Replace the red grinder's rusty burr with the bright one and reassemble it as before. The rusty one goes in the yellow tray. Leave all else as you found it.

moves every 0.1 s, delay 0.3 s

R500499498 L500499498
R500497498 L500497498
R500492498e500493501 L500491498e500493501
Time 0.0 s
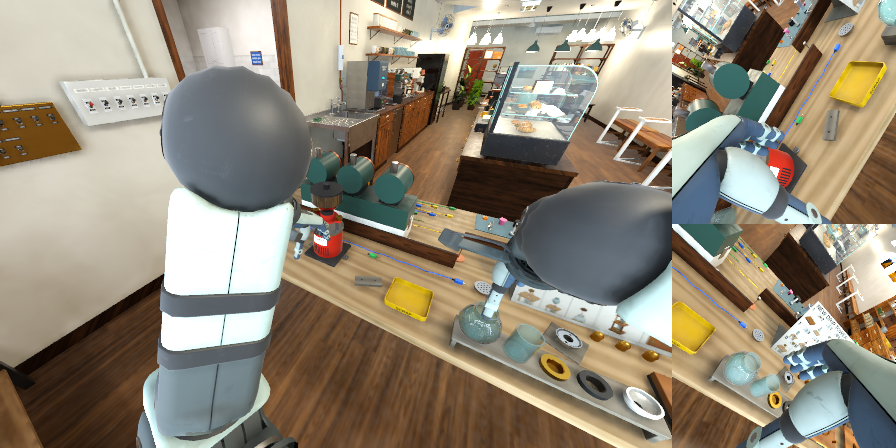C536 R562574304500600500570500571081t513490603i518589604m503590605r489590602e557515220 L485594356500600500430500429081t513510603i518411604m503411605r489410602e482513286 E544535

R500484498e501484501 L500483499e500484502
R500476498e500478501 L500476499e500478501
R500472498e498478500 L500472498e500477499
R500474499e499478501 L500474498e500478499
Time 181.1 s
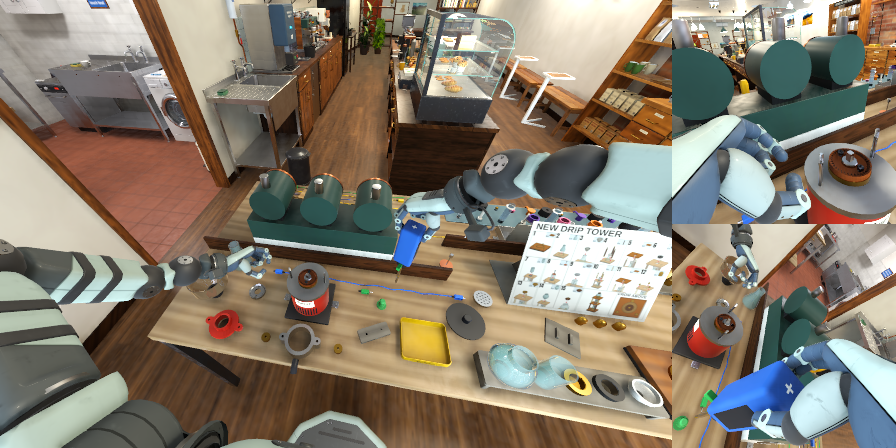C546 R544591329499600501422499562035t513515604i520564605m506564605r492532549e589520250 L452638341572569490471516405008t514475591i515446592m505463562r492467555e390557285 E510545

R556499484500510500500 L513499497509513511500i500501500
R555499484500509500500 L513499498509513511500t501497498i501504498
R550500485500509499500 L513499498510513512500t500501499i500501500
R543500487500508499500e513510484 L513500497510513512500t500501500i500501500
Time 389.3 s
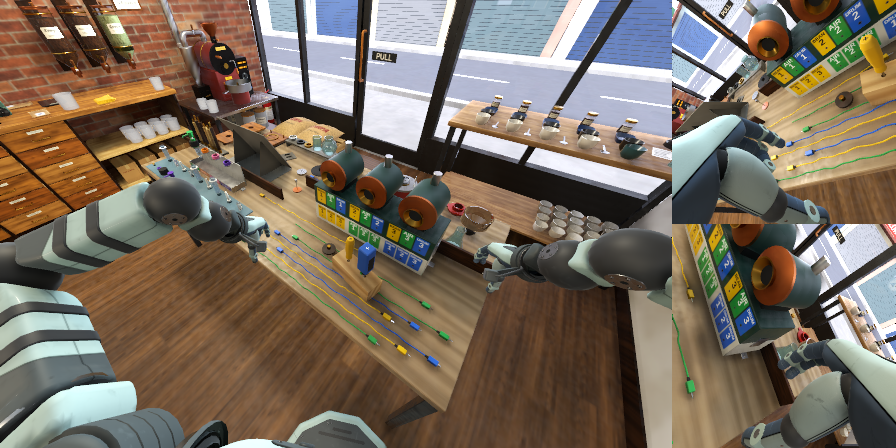C546 R584613318500600500518500598064t512501605i520578605m505577606r491533556e613540239 L452613341500600500482500402049t513502605i513419606m505463562r491466555e391567289 E510545

B470481543
B463476553
B456471563
B452467570
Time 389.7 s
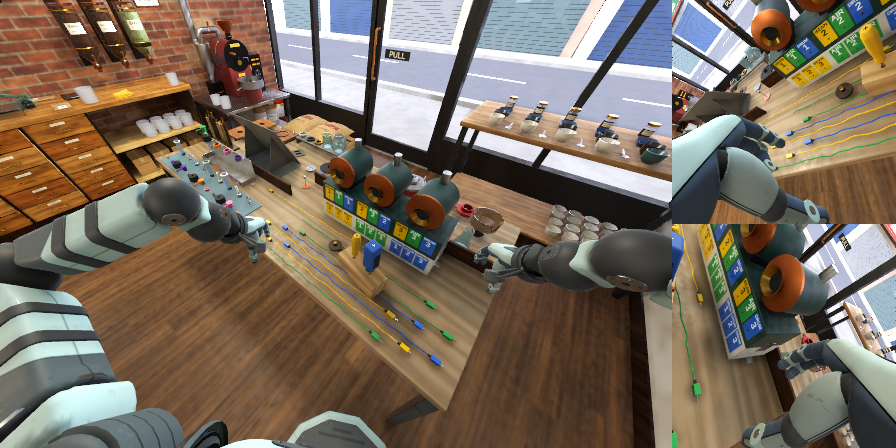C546 R584613316500600499518500598064t512501605i520578605m505577606r491533556e613540236 L452614340500600500482500402049t513502605i513419606m505463562r491466555e391566290 E510545

R502500499 B449465575
B447463579
B445462581
B446462581
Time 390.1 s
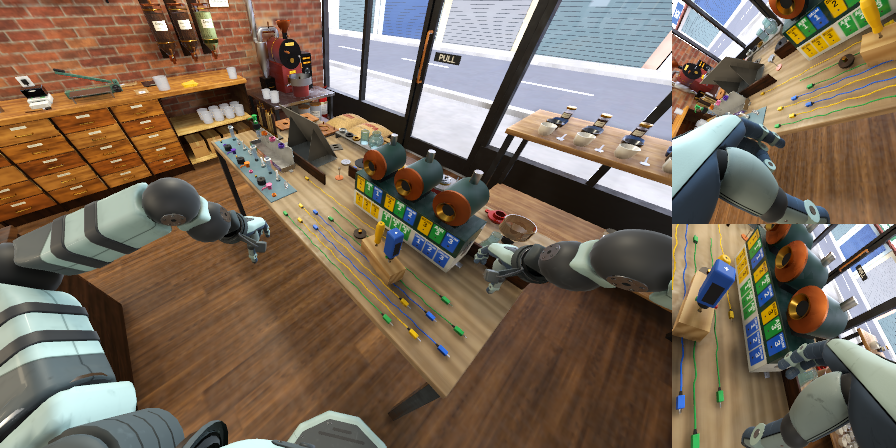C546 R584613317500600500518500598064t512501605i520578605m505577606r491533556e613540238 L452613341500600500482500402049t513502605i513419606m505463562r491466555e392567294 E510545

B448463577
B451466572
B455470565
B462475556
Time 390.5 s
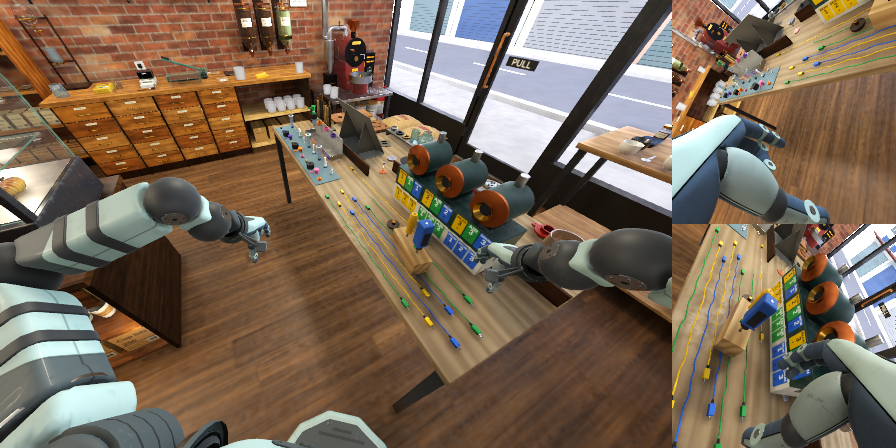C546 R584613318500600500518500598064t512501605i520578605m505577606r491533556e613540239 L452613342500600500482500402049t513502605i513419606m505463562r491466555e392567295 E510545

B469479545
B477485534
B485491522
B494496509
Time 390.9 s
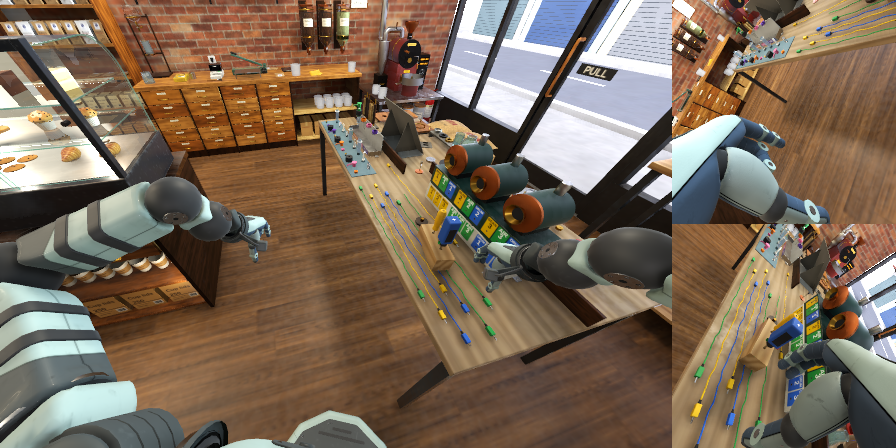C546 R584613318500600500518500598064t512501605i520578605m505577606r491533556e612541241 L452613342500600500482500402049t513502605i513419606m505463562r491466555e391567294 E510545

hold
hold
hold
hold
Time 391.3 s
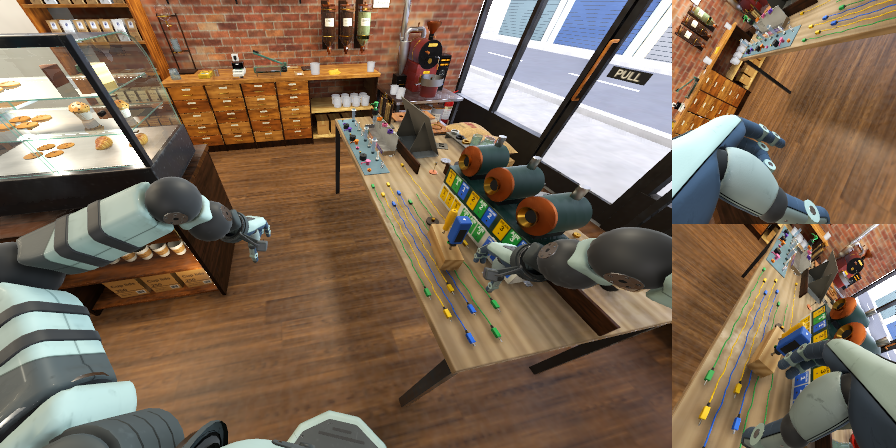C546 R584613318500600500518500598064t512501605i520578605m505577606r491533556e612540240 L452613342500600500482500402049t513502605i513419606m505463562r491466555e391567290 E510545

hold
hold
hold
hold
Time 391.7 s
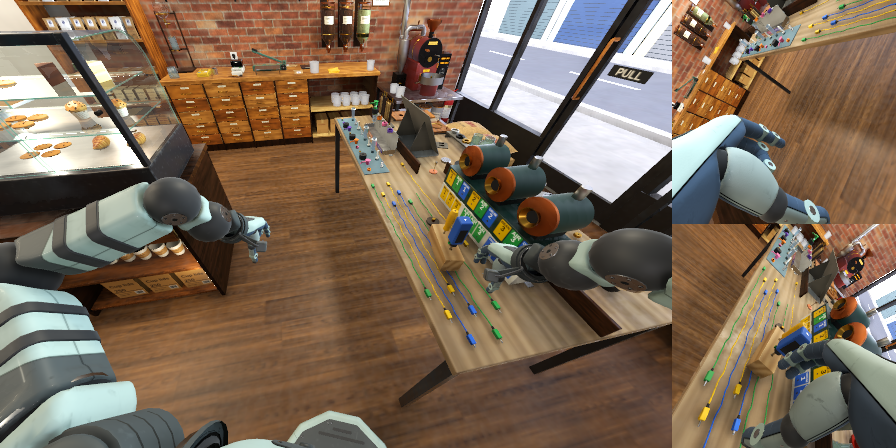C546 R584613317500600500518500598064t512501605i520578605m505577606r491533556e613540238 L452613341500600500482500402049t513502605i513419606m505463562r491466555e391567288 E510545

hold
B499497501
B498493503
B497487505
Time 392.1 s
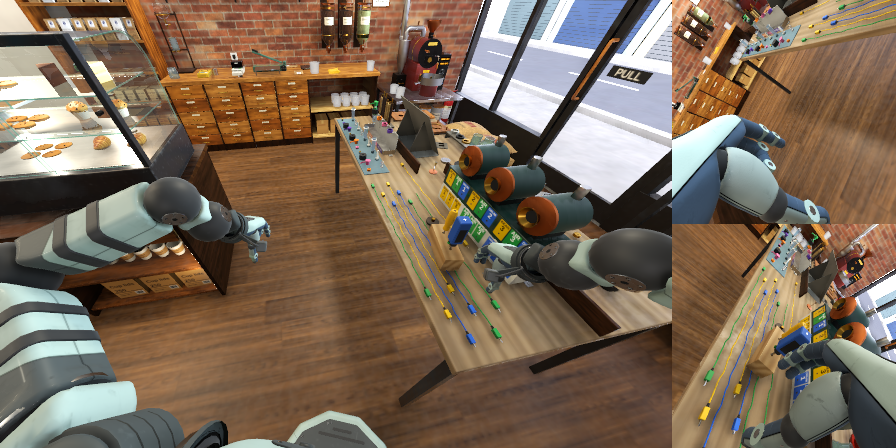C546 R584613318500600500518500598064t512501605i520578605m505577606r491533556e613540239 L452613342500600500482500402049t513502605i513419606m505463562r491466555e391567289 E510545

B496482507
B495476509
B494471511
B493466513
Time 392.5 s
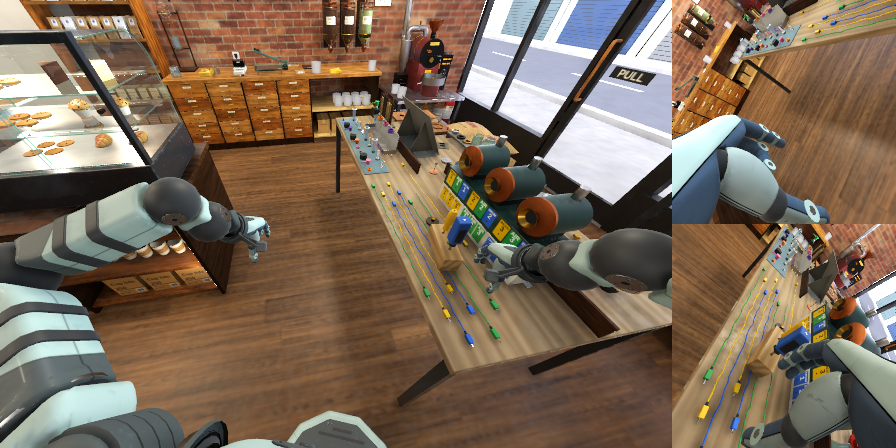C546 R585613317500600500518500598064t512501605i520578605m505577606r491533556e613540238 L452614341500600500482500402049t513502605i513419606m505463562r491466555e391567289 E510545

B492461515
B491456517
B490452518
B489448520
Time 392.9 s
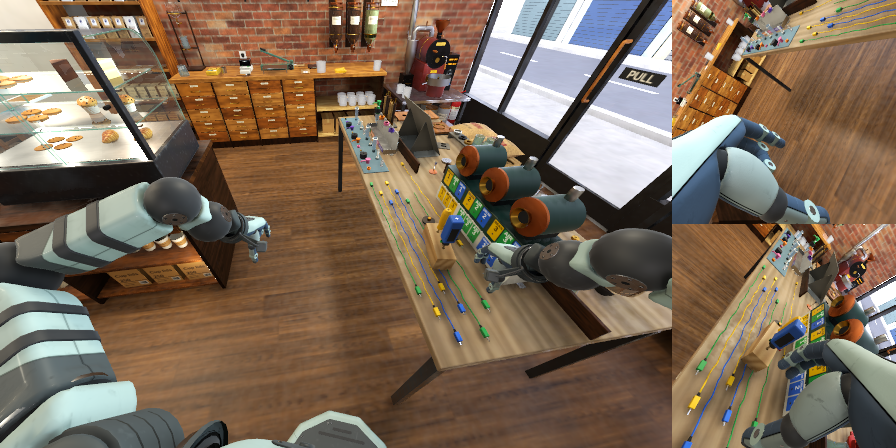C546 R584613317500600500518500598064t512501605i520578605m505577606r491533556e612540239 L452613341500600500482500402049t513502605i513419606m505463562r491466555e390567290 E510545

B488444521
B488440523
B487438523
B487435525
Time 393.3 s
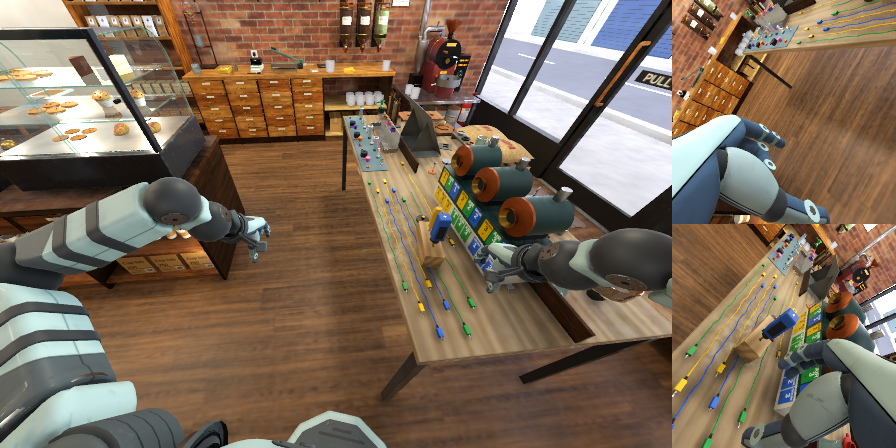C546 R584613317500600500518500598064t512501605i520578605m505577606r491533556e611540239 L452613341500600500482500402049t513502605i513419606m505463562r491466555e389567291 E510545

B486433526
B486430527
B486429527
B486428527
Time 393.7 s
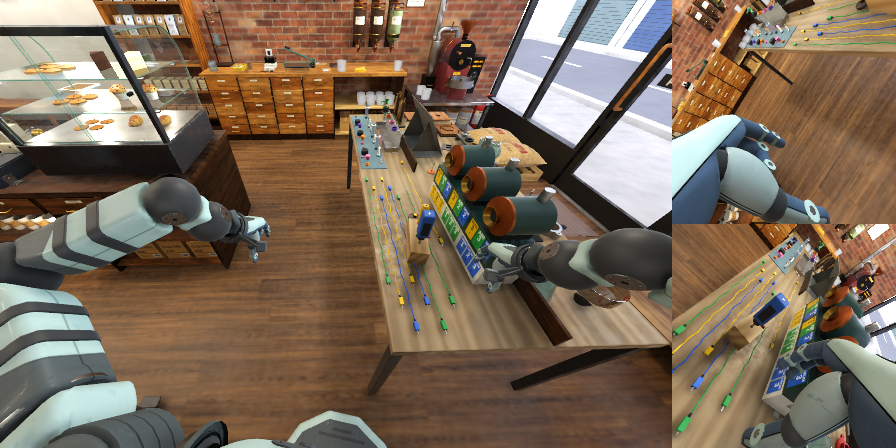C546 R584613318500600500518500598064t512501605i520578605m505577606r491533556e610540239 L452613342500600500482500402049t513502605i513419606m505463562r491466555e388567291 E510545

L501499499 B486427527
B485426528
B485426529
B485427528
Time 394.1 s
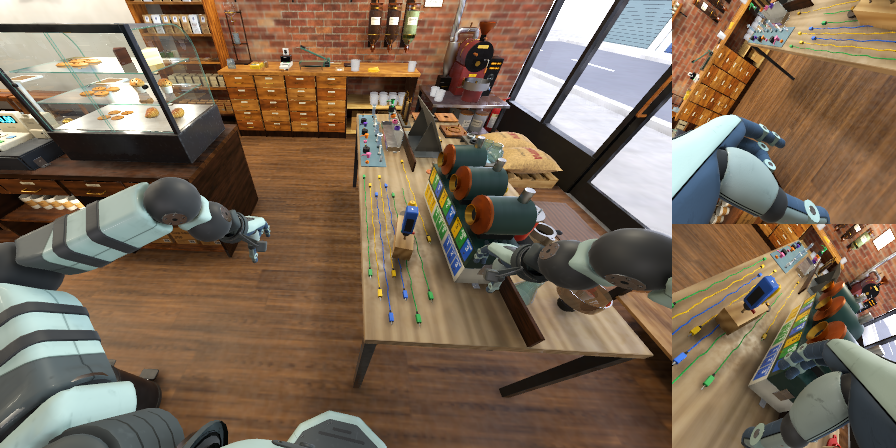C546 R584613318500600500518500598064t512501605i520578605m505577606r491533556e609540240 L452613342500600500482500402049t513502605i513419606m505463562r491466555e388567292 E510545

B486428527
B486429527
B486430527
B486432526
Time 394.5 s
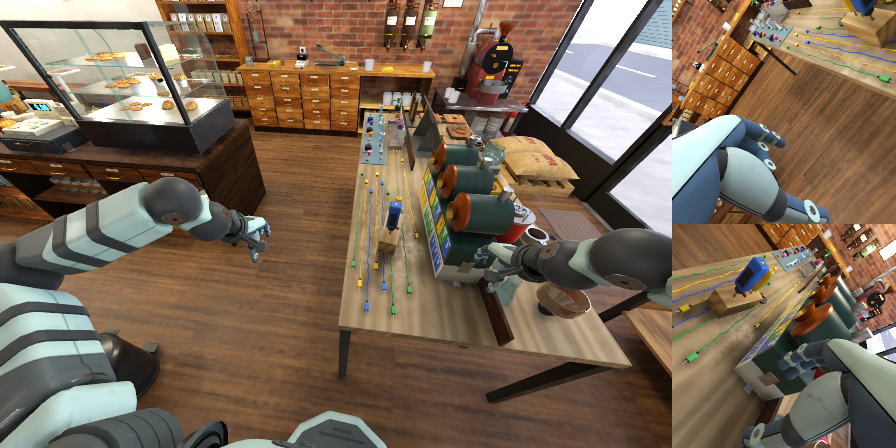C546 R584613318500600500518500598064t512501605i520578605m505577606r491533556e609540240 L452613342500600500482500402049t513502605i513419606m505463562r491466555e388567292 E510545

B487436524
B487438524
B488442523
B489444521
